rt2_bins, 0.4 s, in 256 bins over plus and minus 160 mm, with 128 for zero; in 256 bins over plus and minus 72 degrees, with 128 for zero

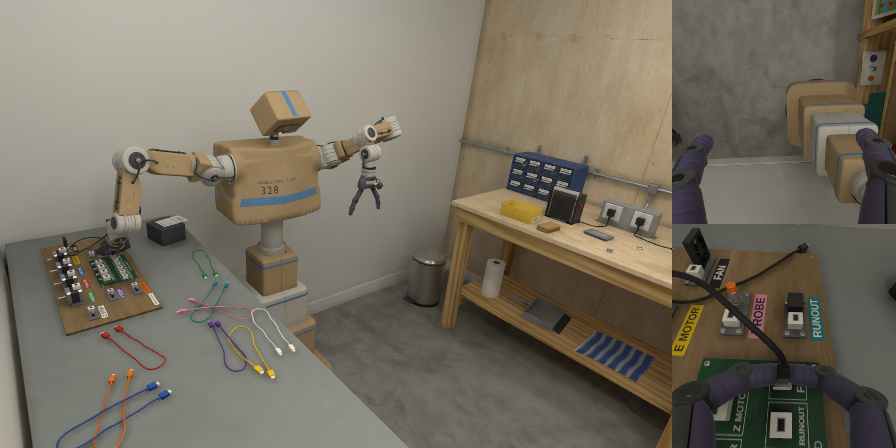R -95 -629 35, -74 0 -67, -1 100 1, 4, tips 0 -11 129, 0 10 131. L 314 262 193, 0 0 -100, 0 -100 0, 126, tips 0 75 146, 0 -74 147. Base. Camera 1569 -869 814, -73 57 -38, 60 80 6

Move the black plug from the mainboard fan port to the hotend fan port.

0 128 128 135 128 128 127 255 128 128 128 128 128 128 128 128 128 128 128 128 0 128 128 128 128 128 128 128 128 128
